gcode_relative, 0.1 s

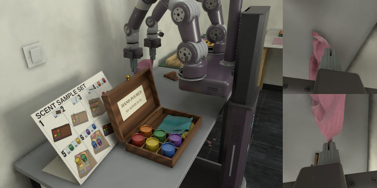R 420 -106 194, 1 2 -100, 100 -2 1, 2. L 415 116 196, 1 1 -100, 99 17 1, 2. Base. Camera -268 1119 650, 49 -75 -45, -85 -52 -6

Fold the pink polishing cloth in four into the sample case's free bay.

T1 G91 G1 X-8.3 Y-7.0 Z12.2 A-0.1 B0.0 C0.3 S1.9
T2 G91 G1 X-7.4 Y-4.1 Z12.6 A0.0 B-0.1 C-2.3 S3.3
